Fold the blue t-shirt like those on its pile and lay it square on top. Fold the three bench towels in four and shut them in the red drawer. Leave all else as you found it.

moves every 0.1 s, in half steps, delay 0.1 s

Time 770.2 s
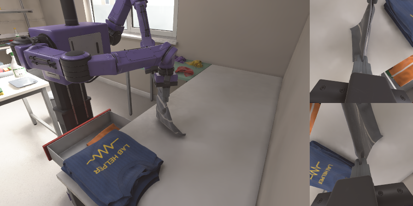C530 R512596427500600500599500513003e437542387 L506596466524589461403519483003e465476524

R469470506501524502500 L503468510526520497500
R470470507500524500500 L503470510526520497500
R468470508500524500500e488480482 L502472508528520496500
R465472508500524500500 L501472506526520497500
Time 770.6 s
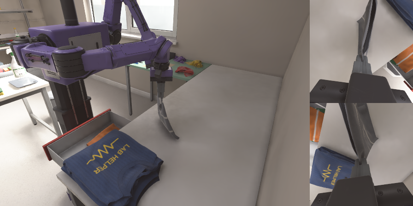C530 R506591428500600500600500498003e435537384 L506591468522594473403522498003e449474511

R464474506500524500500 L501474506526522497500e450504463
R464474506501526502500 L501474506526522497500e468502479
R463476507499526503500 L498476505522524502500e489498497
R459476509499528503500 L497476504517526506500e505494513
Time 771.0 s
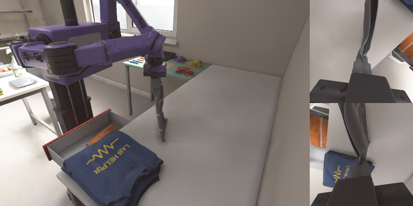C530 R500586429500600500598500483003e432533380 L506586469520597485404522515003e442474506

R455478509500528500500 L493476499514528508500e519492526
R452478508500528500500 L490478499513528511500e524492530
R449478507500528500500 L486478496513528511500e525494529
R447478507501528502500 L484480495513528511500
